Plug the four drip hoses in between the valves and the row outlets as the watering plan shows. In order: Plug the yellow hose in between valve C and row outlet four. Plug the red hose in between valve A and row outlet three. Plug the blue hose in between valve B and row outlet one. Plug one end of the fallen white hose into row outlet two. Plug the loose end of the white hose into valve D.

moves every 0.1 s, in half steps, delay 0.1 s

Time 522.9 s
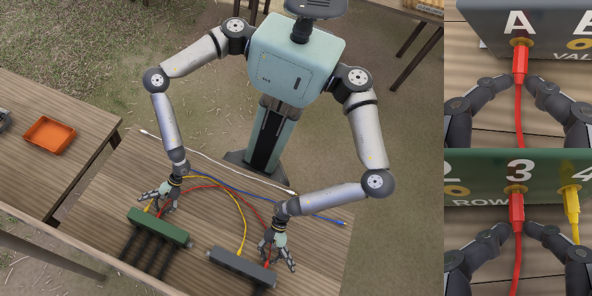C560 R452812351462575446410485541011t500484645i523603629m500513647r477603629e453702438 L568813301485574434409516539009t500515645i523398629m500489647r477401632e637704342

R500498500t500504500m500495500 L500498500t500499500m500501500
R497496492t500506498i500499501m500489495 L497498492t500483492i500503502m500525486r500499499
R492496482t500524487i500497503m500464476r500497502 L494496480t500468480i500506505m500545464r500501501
R489494471t500537474i500494505m500449453r500494505 L487494469t500459469i500506505m500553445r500504504
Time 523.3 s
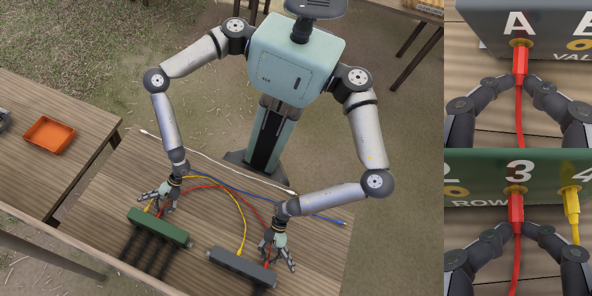C560 R452812350462576446410484541005t500487645i523603629m500509647r477603629e453702438 L568813301485574434409516539004t500513645i523398630m500491646r477401632e636704342

R486490460t500540469i500493506m500447445r500494505 L481490458499500501500i500506505r500506505
R481490453497500500500t500539470i500493505m500447446r500494505 L478490453i500506505m500553446r500506505
R481490453i500494505r500494505 L478490450i500507505r500506505
R483488451t500538472i500493505m500447447r500493505 L478488450t500462471i500507504
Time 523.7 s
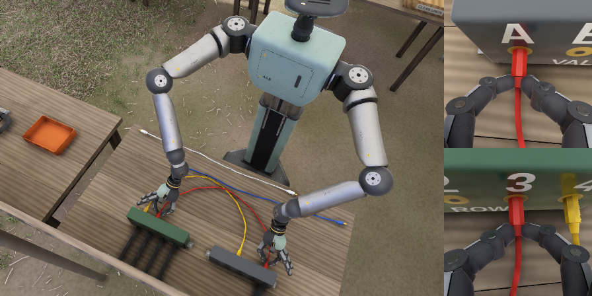C560 R451812348463577447410484540002t500489643i523595635m500509645r477596635e455703436 L567812299485575436410516540002t500511643i523405636m500491645r477406637e634704342

R483490454i500493504r500493504 L478490453i500507504m500554447
R489492471 L486492468i500507504r500502501
R497494486i500496502r500495503 L494494483i500507504r500502501
R500496497i500494503r500493504 L500494494i500507503r500503502
